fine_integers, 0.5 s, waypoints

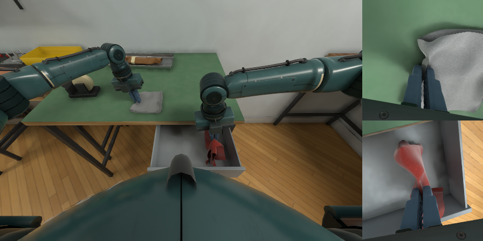R 364 -118 838, -1 -20 -98, 1 -98 20, 4. L 565 204 834, 0 -14 -99, -6 -99 14, 5. Base. Head 0 50. Camera 106 0 1233, 64 0 -77, 0 -100 0
36387,-11833,83757,29380,131,-145,360,56482,20358,83442,29982,-894,33,544,0,0,0,9,8719

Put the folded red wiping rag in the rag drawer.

36296,-9158,80319,29623,146,-7,484,56448,20321,83046,29999,-903,-26,671,46,-33,-2,29,8717
